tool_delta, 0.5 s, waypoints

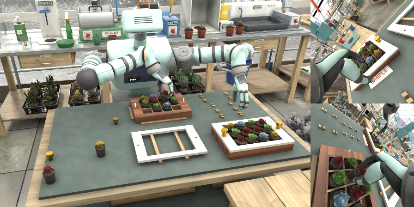R 43 600 1154, 0 100 0, 84 0 -54, 32, tips 13 16 105, 18 60 106, 3 60 105. L 340 567 1008, 0 100 0, -20 0 98, 50, tips 13 -8 105, 18 -71 106, 4 -70 106. Base. Camera 699, 0 49 87, 100 0 0

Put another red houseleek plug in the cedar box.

R499501518500500500486t501509499i500494499m500498500 L500500500500500500499t500500500m500500500 B500500500
